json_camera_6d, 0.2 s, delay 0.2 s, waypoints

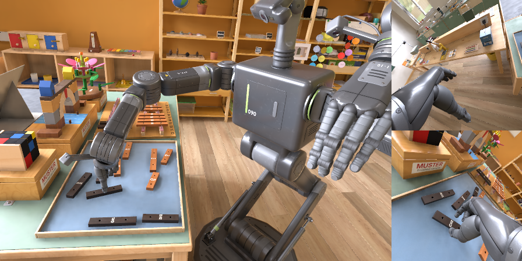R -302 177 828, -6 89 44, -43 -43 80, 17, tips 15 24 125, 15 70 126, 6 44 74, -10 40 66, -21 39 59. L 214 31 387, -7 89 44, 76 -24 60, 96, tips 15 12 123, 21 -106 124, 4 -106 125, -13 -107 122, -28 -104 102. Base. Camera 586, 7 -90 -44
{"right": {"position": [-0.302, 0.177, 0.828], "rotation": [-0.903, 0.140, -0.407, -0.426, -0.425, 0.799], "gripper": 0.017, "thumb": [0.015, 0.024, 0.125], "index": [0.015, 0.070, 0.126], "middle": [0.006, 0.044, 0.074], "ring": [-0.010, 0.040, 0.066], "little": [-0.021, 0.039, 0.059]}, "left": {"position": [0.214, 0.031, 0.387], "rotation": [-0.647, -0.375, 0.664, 0.760, -0.242, 0.604], "gripper": 0.096, "thumb": [0.015, 0.012, 0.123], "index": [0.021, -0.106, 0.124], "middle": [0.004, -0.106, 0.125], "ring": [-0.013, -0.107, 0.122], "little": [-0.028, -0.104, 0.102]}, "base": [0.000, 0.000, 0.000]}

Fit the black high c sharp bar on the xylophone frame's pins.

{"right": {"position": [-0.302, 0.176, 0.828], "rotation": [-0.901, 0.142, -0.410, -0.430, -0.426, 0.796], "gripper": 0.017, "thumb": [0.015, 0.024, 0.125], "index": [0.015, 0.069, 0.126], "middle": [0.006, 0.044, 0.074], "ring": [-0.010, 0.040, 0.066], "little": [-0.021, 0.039, 0.059]}, "left": {"position": [0.213, 0.031, 0.387], "rotation": [-0.647, -0.373, 0.665, 0.760, -0.242, 0.604], "gripper": 0.096, "thumb": [0.015, 0.012, 0.123], "index": [0.021, -0.106, 0.124], "middle": [0.004, -0.106, 0.125], "ring": [-0.013, -0.107, 0.122], "little": [-0.028, -0.104, 0.102]}, "base": [-0.001, 0.000, 0.000]}
